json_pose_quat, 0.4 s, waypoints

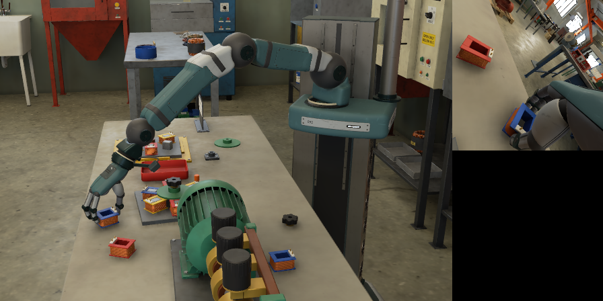R 656 -446 30, -6 -9 -99, 87 -49 -1, 47, tips 15 15 124, 22 77 125, 4 77 126. Base. Camera 1774 352 681, -87 -36 -33, -38 93 -1
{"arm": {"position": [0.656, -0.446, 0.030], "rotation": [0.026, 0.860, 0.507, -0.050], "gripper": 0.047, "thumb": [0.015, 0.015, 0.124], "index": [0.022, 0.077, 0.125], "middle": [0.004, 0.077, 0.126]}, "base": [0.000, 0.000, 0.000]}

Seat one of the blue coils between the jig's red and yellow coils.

{"arm": {"position": [0.534, -0.519, 0.084], "rotation": [0.018, 0.914, 0.403, -0.037], "gripper": 0.033, "thumb": [0.015, 0.032, 0.122], "index": [0.021, 0.068, 0.123], "middle": [0.004, 0.070, 0.124]}}
